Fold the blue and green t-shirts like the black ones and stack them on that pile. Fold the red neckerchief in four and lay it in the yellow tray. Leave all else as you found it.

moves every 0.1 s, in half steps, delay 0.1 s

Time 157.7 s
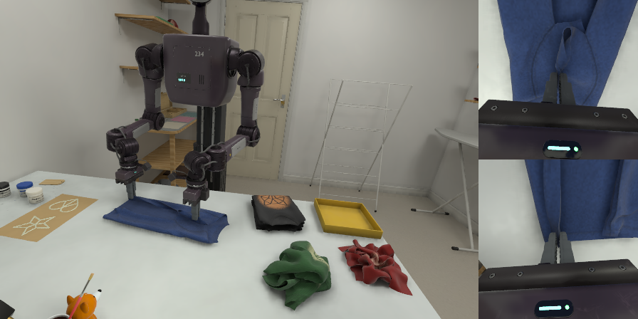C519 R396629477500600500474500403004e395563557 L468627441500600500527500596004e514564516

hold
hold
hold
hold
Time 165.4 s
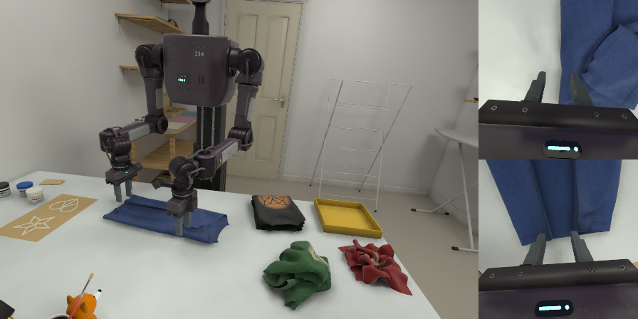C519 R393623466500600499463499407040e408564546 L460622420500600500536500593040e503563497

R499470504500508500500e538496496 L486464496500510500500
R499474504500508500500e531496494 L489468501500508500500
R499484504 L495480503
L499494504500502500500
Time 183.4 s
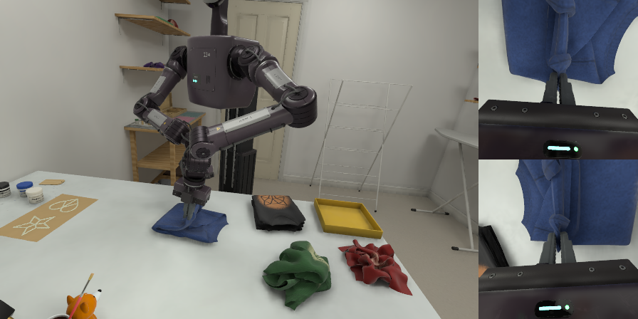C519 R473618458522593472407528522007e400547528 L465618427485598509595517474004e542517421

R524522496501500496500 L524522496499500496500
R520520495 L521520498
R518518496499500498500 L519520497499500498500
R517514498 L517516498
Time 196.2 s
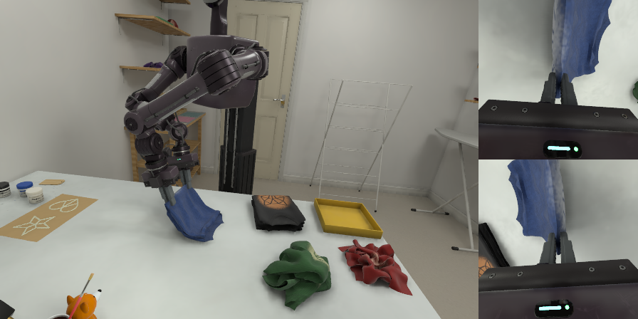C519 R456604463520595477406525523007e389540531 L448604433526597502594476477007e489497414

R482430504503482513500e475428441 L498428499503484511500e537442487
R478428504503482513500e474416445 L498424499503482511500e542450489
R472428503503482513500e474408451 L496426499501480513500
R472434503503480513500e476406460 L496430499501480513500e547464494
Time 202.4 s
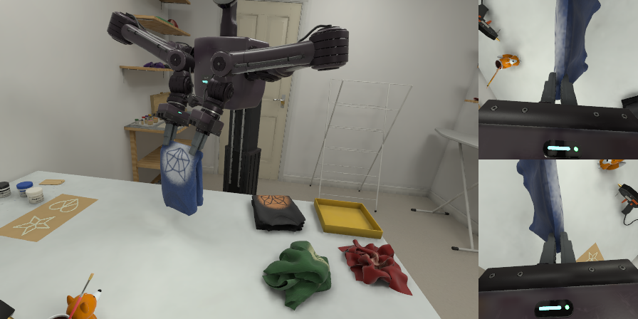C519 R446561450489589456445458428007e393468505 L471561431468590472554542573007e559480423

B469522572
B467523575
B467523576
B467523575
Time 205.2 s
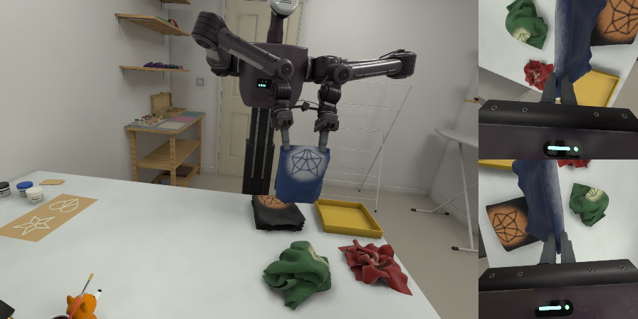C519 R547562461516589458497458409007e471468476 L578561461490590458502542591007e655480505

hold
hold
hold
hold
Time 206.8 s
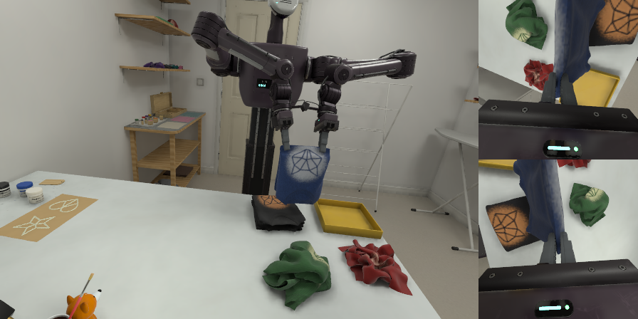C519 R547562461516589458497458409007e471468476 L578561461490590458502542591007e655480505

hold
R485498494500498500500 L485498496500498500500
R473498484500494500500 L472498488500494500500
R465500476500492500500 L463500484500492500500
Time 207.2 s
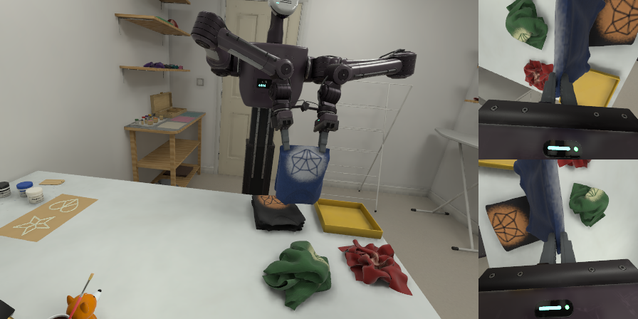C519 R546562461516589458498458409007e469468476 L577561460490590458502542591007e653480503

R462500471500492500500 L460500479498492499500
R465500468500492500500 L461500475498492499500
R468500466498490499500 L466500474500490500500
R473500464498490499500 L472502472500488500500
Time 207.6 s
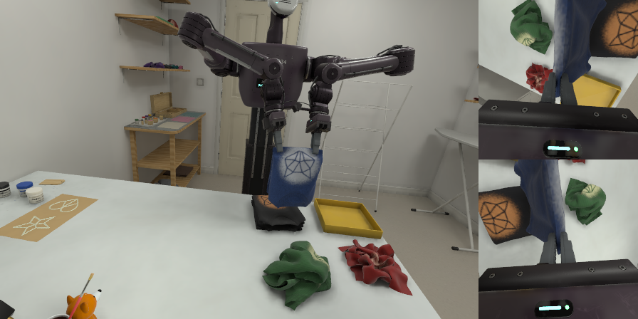C519 R537562453519589459504458409007e456469479 L568562454493590457495543590007e642478490

R476502460500490500500 L475502468500490500500
R482504460500492500500e479504507 L483506464500494500500
R488508459500494500500e489504503 L491512464
R495514459e501512496 L497518466498498499500
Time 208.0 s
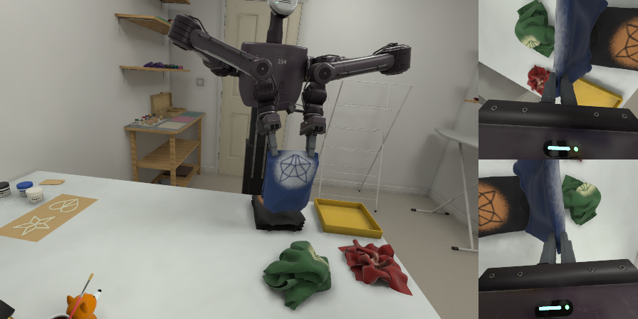C519 R533563445522589461509458410007e451470481 L564563447496590457490542590007e636478485

R500522463e508518492 L501522465
R503526466e513522489 L505524468
R506528471e518520488 L507526473
R509526475 L509524475
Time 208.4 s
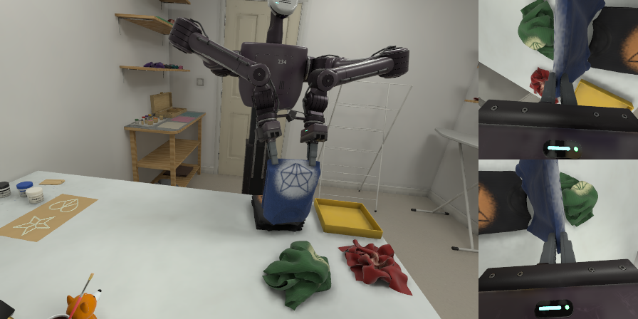C519 R533568436522589461510458410007e452473479 L564568439496590457490542590007e634480484

R510520480 L510518480
R505510489 L507508489
hold
hold
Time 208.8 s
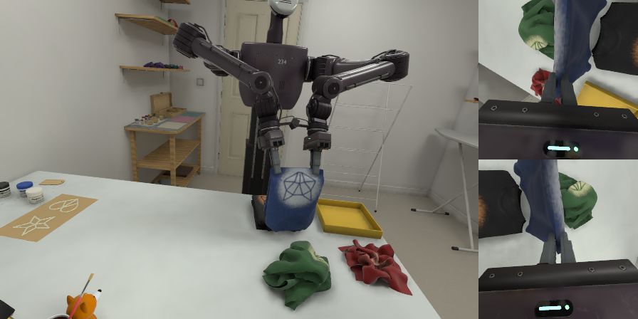C519 R535573431522589461510458410007e455476477 L566573434496590457490543590007e635483484

hold
hold
R497504510498500499500 L497504510e495498496
R497510518 L497510518e495498496
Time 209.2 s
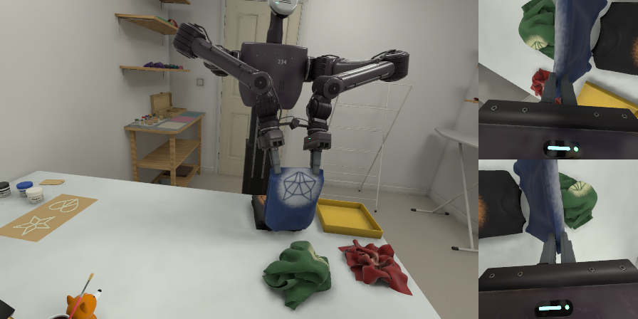C519 R535572431522589461510458410007e455476477 L566572435496590457490543590007e635483484

R495514526498498501500 L495514526498500499500
R495514528496498501500 L496514530496500501500
R495518532496500499500 L497518532496500501500
R497520534496500499500 L497520534496500499500
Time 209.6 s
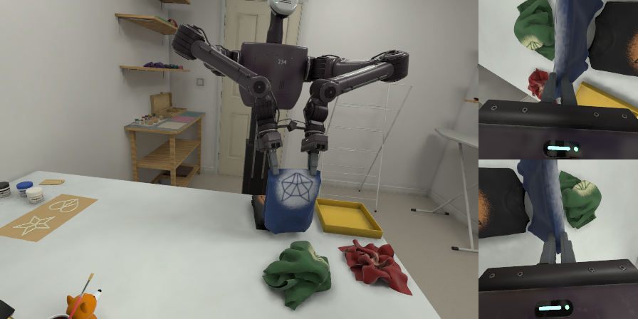C519 R534576436522588459511456411007e454478478 L565576440496589455490544589007e635484484

R494520536496500501500 L494520536496500499500
R494520536494500500500 L494520536494500498500
R494520536494500498500e498510499 L494520536494498498500
R495520534494500498500 L495520534494500500500
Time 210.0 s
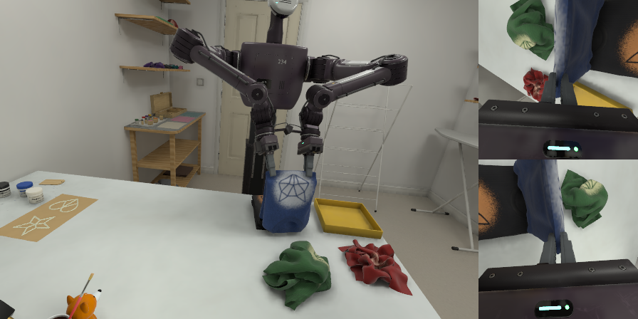C519 R533580443522587456510453412007e453481478 L564580447497588452490547588007e634487483

R495518532 L495518532496500501500
R498516531496498501500 L498516529496500499500
R498514524 L498514524496500499500
R497512520496500499500 L496510522496500499500
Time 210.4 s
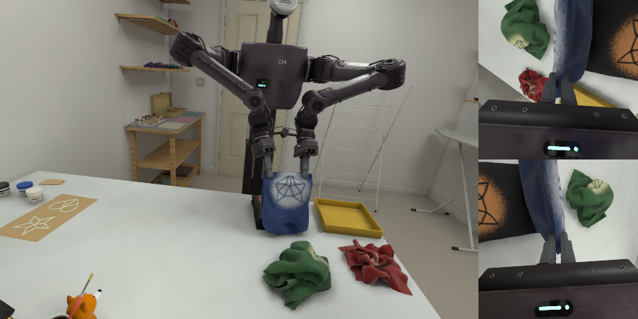C519 R532585449523585453510450414007e453483477 L564585453497586449490550586007e633490482

R497504512
R498500506 L498500506
hold
hold
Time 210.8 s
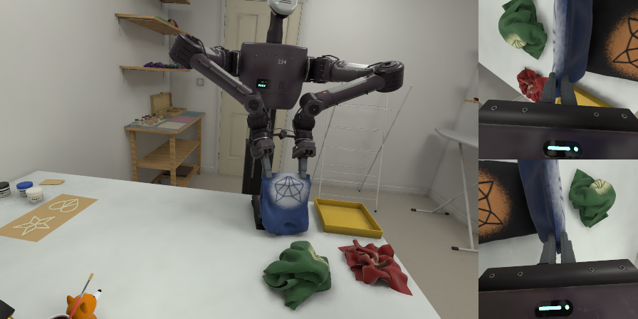C519 R532586452523584451510448415007e452485477 L563586456497585448490552585007e632492481

hold
hold
hold
R501498502
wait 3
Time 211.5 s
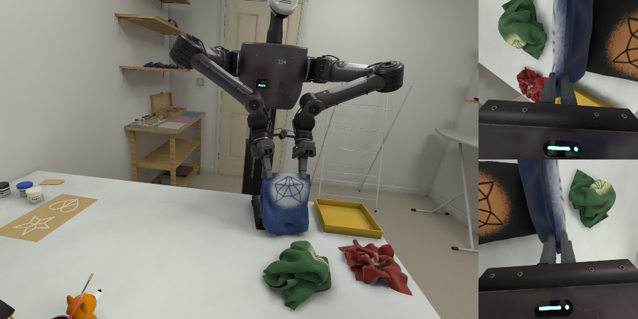C519 R532586452523584451510448415007e453485477 L563586456497585448490552585007e632492481

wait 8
R498504508 L497504510e493498496
R498510516498500501500 L497510518498500501500
R498514524496500501500 L496514522496500501500
R497516526496500499500 L497516526496498499500
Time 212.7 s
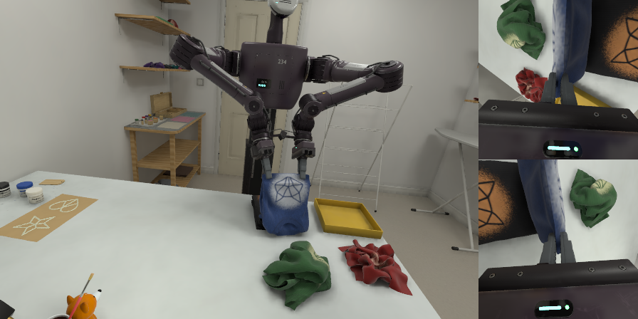C519 R532587453523584451510448415007e453486477 L563588457497585447490552585007e631492481

R497518526496498499500 L496518528496498499500
R494520529494498500500e507512496 L496520530494500498500
R495524532494500500500 L495522532494500500500
R497524532494500498500e497532503 L495524532494500500500
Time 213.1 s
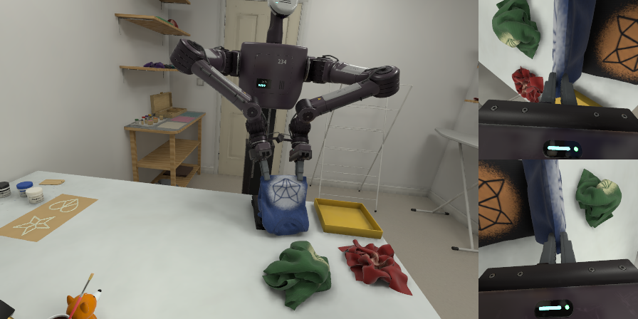C519 R531592459523582448510445417007e454489477 L562592463498583445490555583007e628497479

R497526534494500498500e488540505 L497526534494500498500
R495528534494500500500e502532501 L494526536494500498500
R495528534492500500500e514520494 L494528536492500500500
R497530534490498497500 L497530534492500500500
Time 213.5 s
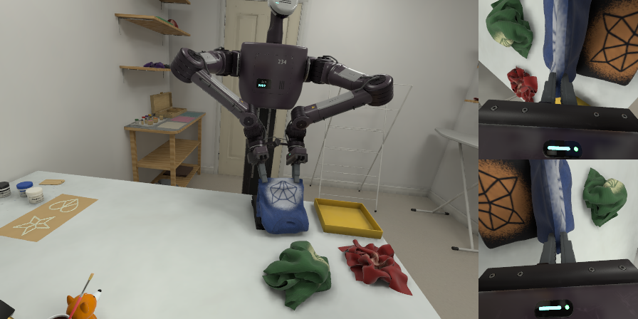C519 R531599467524579444509441420007e455498477 L561599471498580440491559580007e623507479

R498532537492498500500 L497530534492500500500
R497528532492500500500 L497530534492500498500
R496524528494500498500 L496526530494500498500
R501522525494498498500e516524500 L496520524494500500500
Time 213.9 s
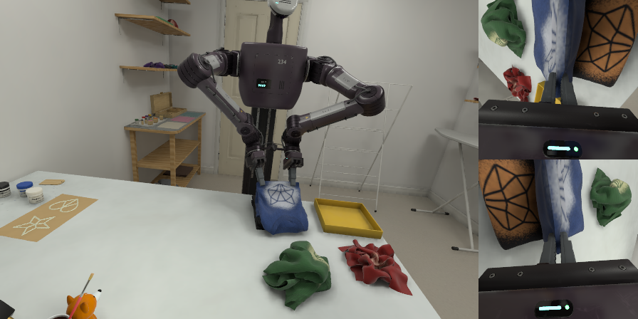C519 R530605473524576440509437423007e461500475 L561605477499577436491563577007e620515480

R500520523e466556520 L496516522494500500500
R498518522496500499500e438580537 L494516523496500499500
R495516519494500498500e444588547 L494516521496500499500
R493516519494500500500e465580546 L497516520496500499500
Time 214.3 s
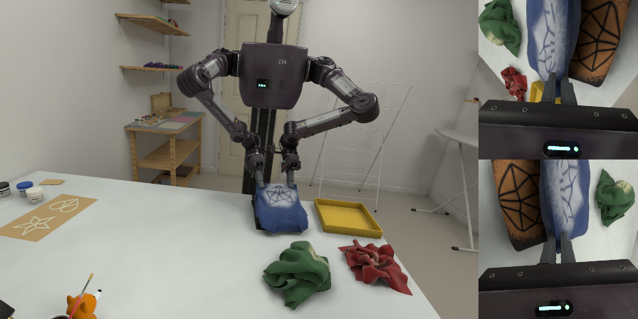C519 R530610478525574438509435425007e457511479 L560610482499575434491566575007e617521482

R495518519494500500500e487568540 L498518522496500501500
R498520522492500498500e501562535 L499522525494500500500
R496522524492500498500e506554531 L497522526
R496520524e507544527 L498520524496500499500
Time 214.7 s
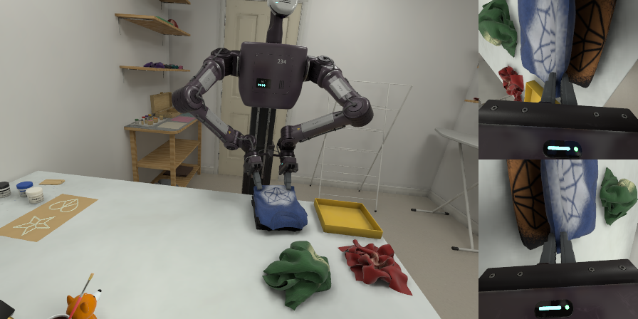C519 R529615483525572435508432428007e453530490 L560615487499572431492569572007e612527483

R499516520494500498500e506538524 L498516522496500499500
R499514518e506532522 L499514520
R500510515e505518514 L498510514498500499500
R500502506498500501500e500506506
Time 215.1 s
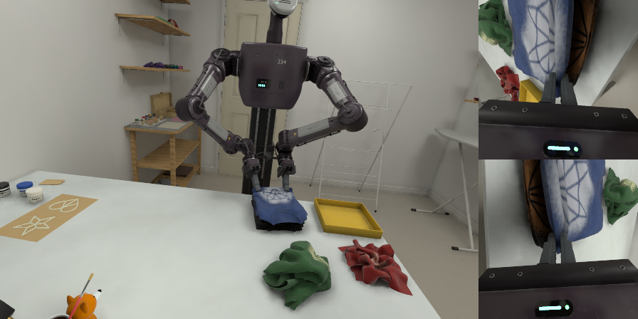C519 R528619487525570433508430429007e454537494 L559619491499571429492570571007e610532485

Re499502502
hold
hold
hold
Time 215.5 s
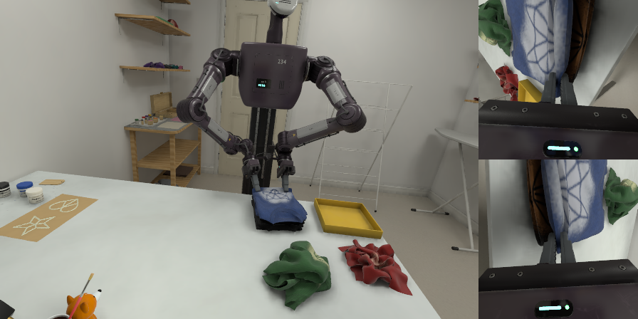C519 R528619488525570433508429430007e454537495 L559619491500570429492571570007e610532485

hold
L502500501
L504500501
hold
hold
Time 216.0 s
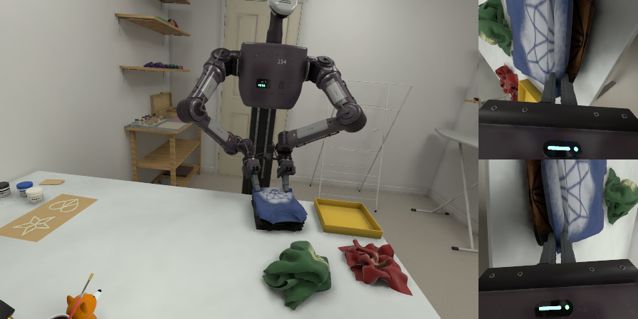C519 R528619488525570433508429430007e454537495 L559619491499570429492571570007e610532485

R499500502500500500521 L499498502500500500521
hold
hold
hold
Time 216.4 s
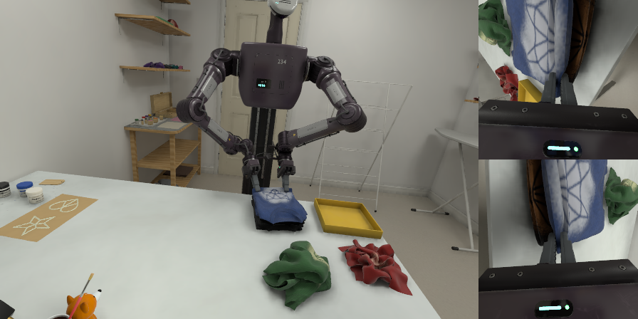C519 R528619488525570433508429430007e454537495 L559619491499571429492571570007e610531485

hold
hold
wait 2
R499498518e499512510 L499498518
R497496534e502524523 L496498536
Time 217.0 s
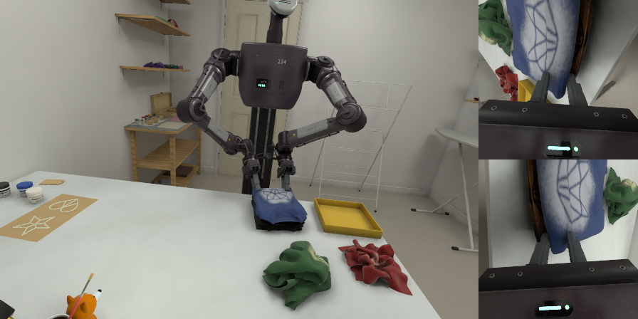C519 R528619488525570433508429430028e454538496 L559619492500570429492571570028e610533486

R496494546e502530532 L494496544
R495492548e496534538 L494492546
R496486545502500499500e474532551 L495484542502500501500
R496478538506500500500e455524560 L496476536506500502500
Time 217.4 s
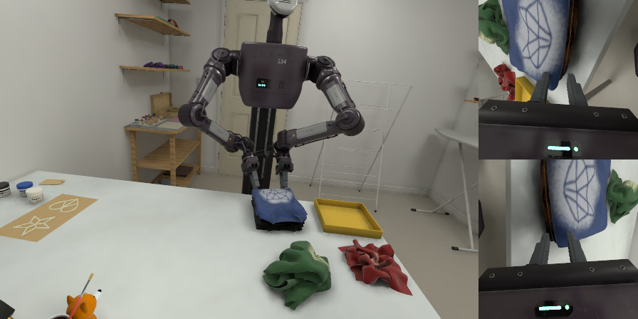C519 R527618496525570433508429430028e454543501 L558618500500571429492571570028e612537491

R498464531508500502500e449516567 L496466530508500502500
R498454524508500502500e452514570 L498456524508500502500
R498454516506500500500e460510564 L500454516506500500500
R499460510504500499500e471506554 L499460510506500500500
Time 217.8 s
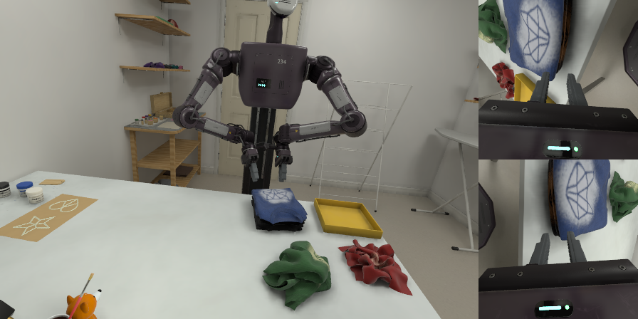C519 R526611503525574437509434425028e444548516 L558611507499574433491567574028e620539496

R501476504502500501500e485504531 L501476504
Re497502512
hold
R499500502
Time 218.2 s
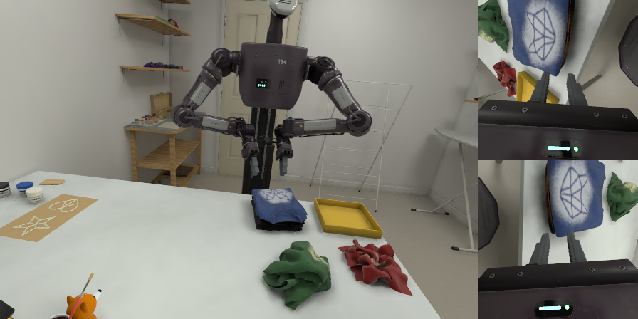C519 R526605504525575439509436424028e440549524 L558605508499576435491564576028e625539499

B501500500
B506500499
B517500496
B529500493
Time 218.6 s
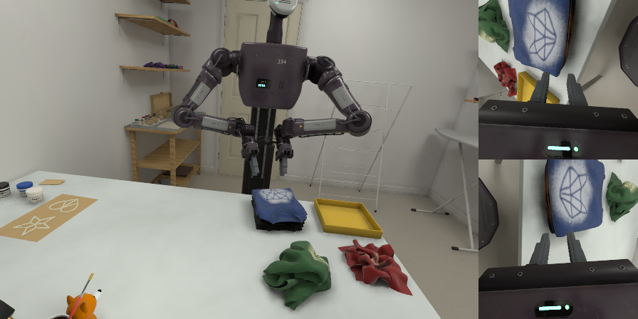C519 R526605503525575439509435424028e439549521 L557605507499576435492565576028e625539495

B539500492
B545501490
L499500496 B549501489
B550500489
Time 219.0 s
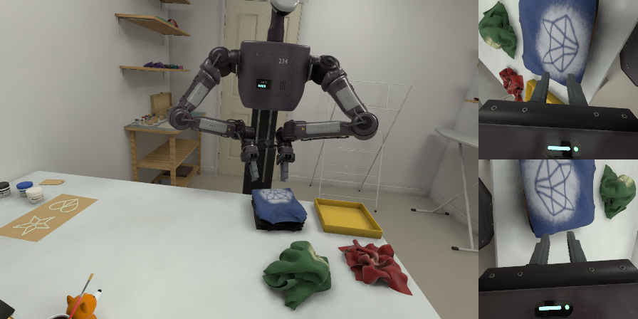C519 R524605484523575438507436424028e438549504 L555605487497576435494564576028e622539473

B547500490
B542500491
B534500492
B523500495
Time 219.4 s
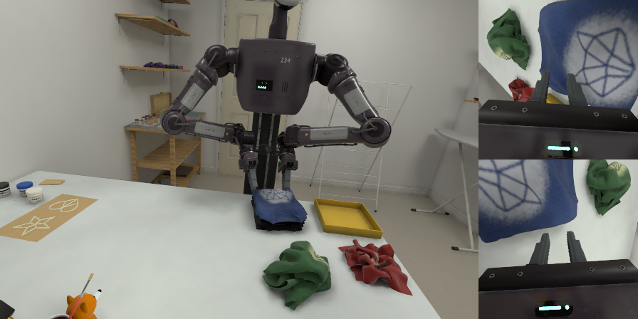C519 R521605466521575438505436424028e436549491 L553605468495576436496564576028e620539456

B511500497
hold
hold
hold
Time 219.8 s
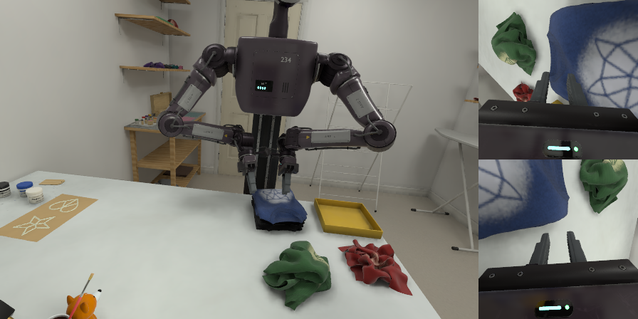C519 R520605460520575438504436424028e436549486 L552605462494576436497564576028e618539449

hold
hold
hold
hold
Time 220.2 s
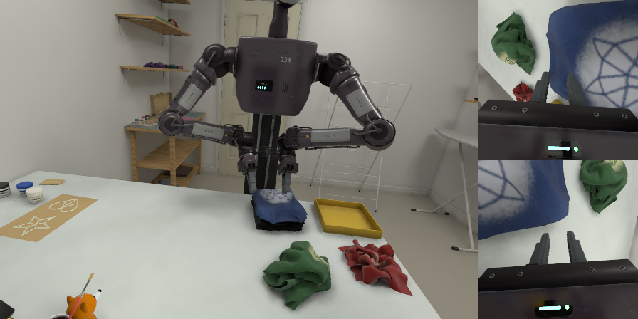C519 R520605460520575438504436424028e435549486 L552605462494576436497564576028e619539449

hold
R499496489501498502503e489494503 L506496493503494503503
R495496474505498505500e481486503 L513492483509490506500
R495496465507496506500e480478482 L516490478511488507500
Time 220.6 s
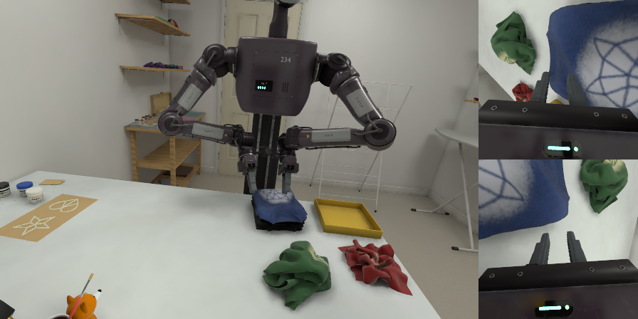C519 R520605460520576438505436423028e434549487 L552605461495577436495564577028e620538449

R496494462509494506500e481470472 L517490476511486507500
R495494459508494508500 L518490472512484509500
R495496457508494508500 L519490470514482510500
R498496456510494509500 L519492470516482511500
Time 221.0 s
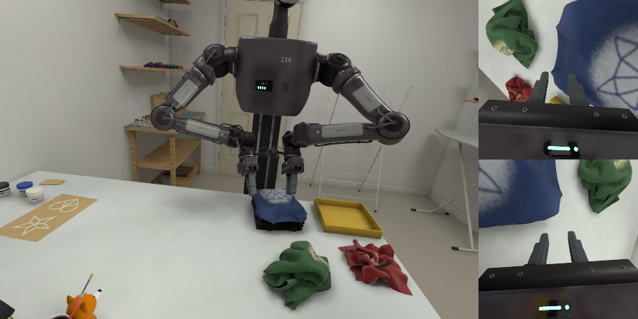C519 R519604449517581444512442420031e428542483 L557603454497583444480555581031e631530450

R497494458510494509500 L520494472516482511500
R497496458510494509500 L516494471514482510500
R497498460508494508500e514532562 L514496471514482510500
R497498460508494510500e533542553 L515496469514482510500
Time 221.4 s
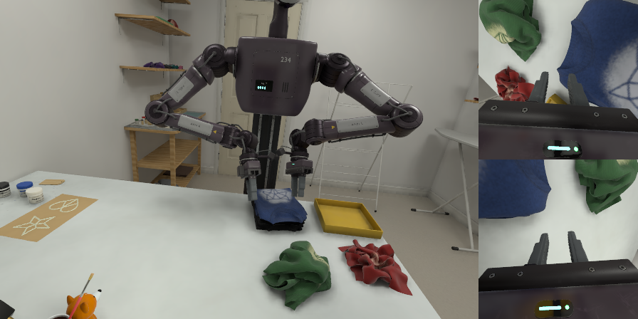C519 R518604439513586451519449416031e427544494 L560602447497589454465543583031e643527461

R498498454509494511500e559554551 L518498465514482510500e513534566
R499500452511494511500 L519498462514480510500e497526534
R496502445511492511500 L516498457515478512500e494514515
R498500439511492511500 L518500457519476514500
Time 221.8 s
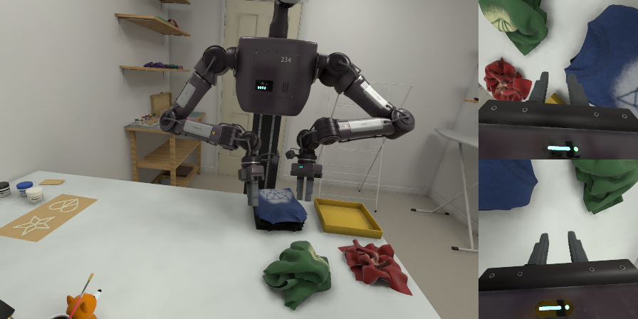C519 R518603430509590457526456414031e437554502 L564601441496593462452531582031e644533471

R500500438512492509500 L518500457520474512500e493494479
R502500438512492503500 L516500457518472509500e491488466
R504502439513492499500 L512502456515470506500e488488461
R508506442511490497500 L512506456514470502500e482488458
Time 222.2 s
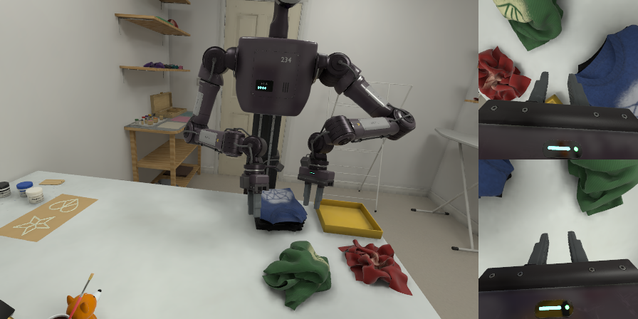C519 R518604414506594468535467412031e466564502 L568602429494597477432513572031e643531465

R509508444511490497500 L512512458513470499500e481490457
R509510444511492497500 L510514457513470499500e480490459
R512512447511492497500 L511518459513472499500e481490464
R513514452509492496500 L508520463510474501500e482488466
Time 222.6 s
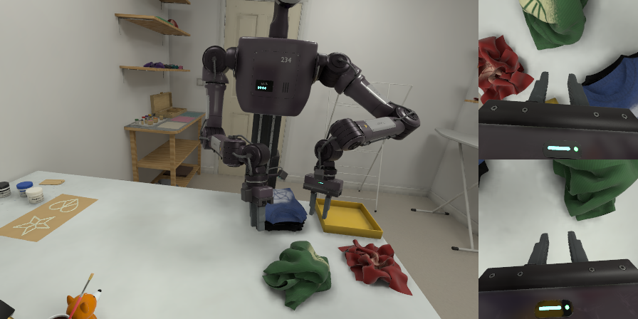C519 R520607401511597478540475412031e480563491 L571605419498599486417506555031e639528457

R512514456509492496500 L506520464510476501500e482490468
R511514459509494498500 L505518466510476501500e477490469
R510512463507494498500 L504518470508478500500e479488469
R508512465507494498500 L503518474508480500500e479488471
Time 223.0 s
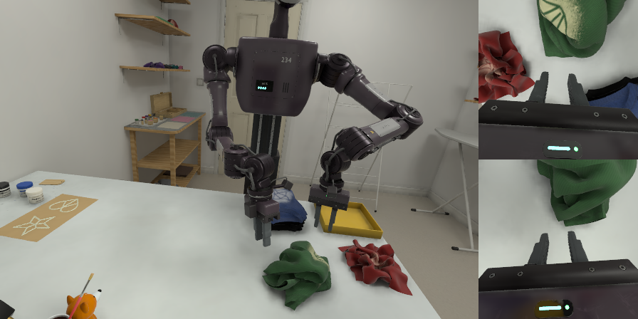C519 R523611392513598485545481413031e485560482 L573609412499600494409502541031e636527452

R510510470507494498500 L502516476508482500500e478490473
R507508473505496497500 L500514477506486500500e480488474
R504506485502498499500 L501508488502492499500e486492482
L499500498500496500500
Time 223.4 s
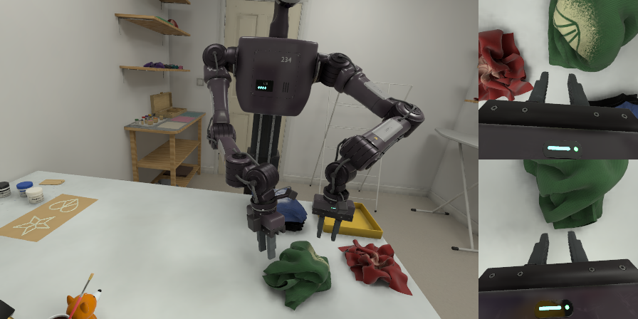C519 R526614384516598491548485414031e487555471 L574614406500600500404500528031e632524446

R499496504500500500500
L499498504
hold
R498500501
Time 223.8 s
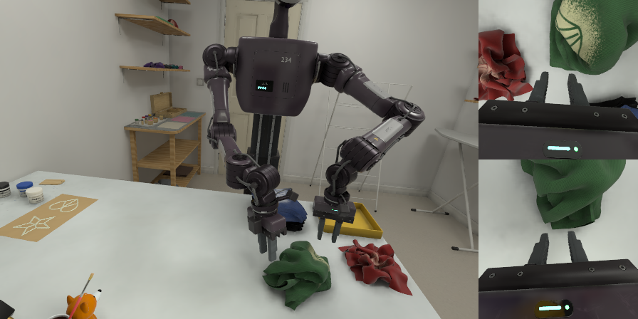C519 R526614384516598492548485414031e487554470 L574614405500600500404500526031e632523445

hold
R496500501 L496498501
hold
hold
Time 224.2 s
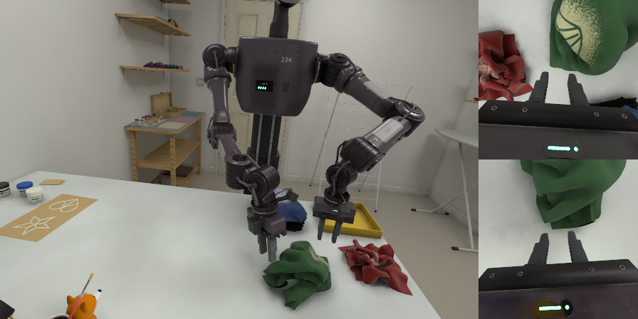C519 R526614384516598492548485414031e487554470 L573614405500600500404500526031e631524445

hold
R501510498502504501500 L501508504
R500522492504506501500 L500520506
R499528489506508500500 L500532508
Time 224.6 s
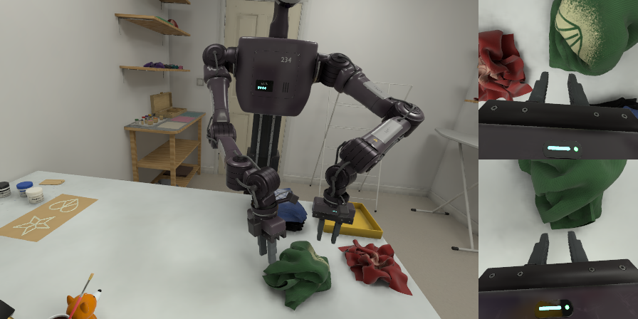C519 R526616383515599493547487413031e487554469 L574615405500600500404500526031e631524445

R501532490508510500500 L498536506
R502538494508510502500 L498540506
R501540498506508502500 L499540504
R501540502 L497540503
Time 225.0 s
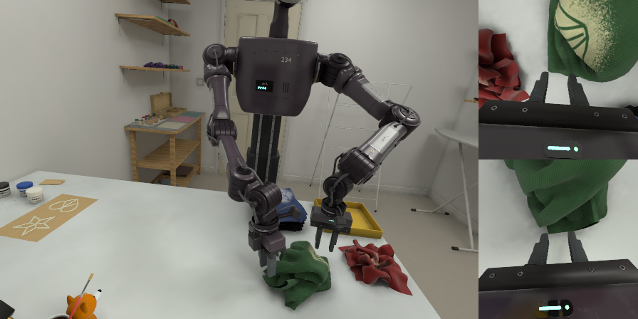C519 R526624381514599498541492409031e487550463 L574624406500600500404500526031e630527446

R503536503 L498536501
R503530503501500498500 L498530501
R503524505 L498524499
R499512504500500500500 L498514499
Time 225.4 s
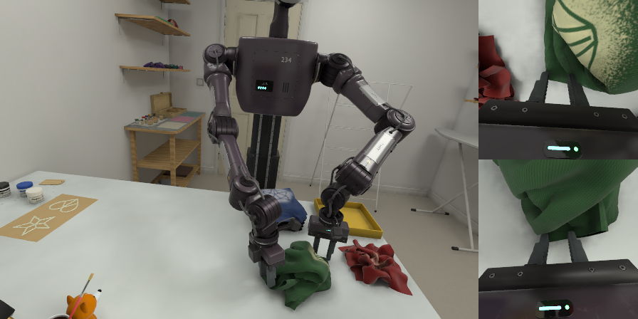C519 R527632381515599499540494408031e488546459 L573632406500600500404500526031e627530447

R499502504 L499506502500500500497
hold
L499506502501500498500
L499506502501500498496
